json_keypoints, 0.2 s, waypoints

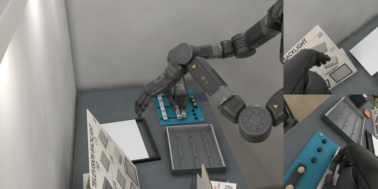R 399 -350 820, 1 -3 -100, 0 100 -3, 3, tips 18 33 107, 18 57 108, 7 44 66, -10 40 59, -22 40 53. L 554 63 1053, 0 0 -100, -100 0 0, 96, tips 15 12 123, 21 -106 124, 4 -106 125, -13 -107 122, -28 -104 102. Base. Camera 685 1439 1827, -5 -89 -46, -99 9 -5
{"right": {"points": [398.4, -346.3, 939.5, 399.2, -361.0, 819.9, 399.1, -338.2, 819.2], "thumb": [18.3, 32.7, 106.8], "index": [18.3, 57.3, 108.4], "middle": [6.5, 43.7, 65.8], "ring": [-9.8, 39.9, 58.7], "little": [-21.5, 40.1, 53.5]}, "left": {"points": [553.8, 63.1, 1173.2, 495.6, 63.3, 1053.3, 611.6, 63.3, 1053.0], "thumb": [15.1, 12.0, 123.1], "index": [21.1, -105.6, 124.2], "middle": [4.0, -106.2, 125.3], "ring": [-12.5, -106.9, 121.5], "little": [-28.1, -104.4, 102.2]}, "base": [0.0, 0.0, 0.000]}

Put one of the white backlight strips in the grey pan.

{"right": {"points": [398.8, -344.7, 956.8, 399.6, -358.1, 837.1, 399.5, -337.7, 836.6], "thumb": [18.0, 36.2, 103.8], "index": [19.6, 50.6, 105.0], "middle": [6.5, 43.7, 63.8], "ring": [-9.8, 40.9, 57.5], "little": [-21.4, 40.9, 52.2]}, "left": {"points": [553.8, 63.1, 1173.1, 495.5, 63.1, 1053.2, 611.5, 63.2, 1053.0]}}
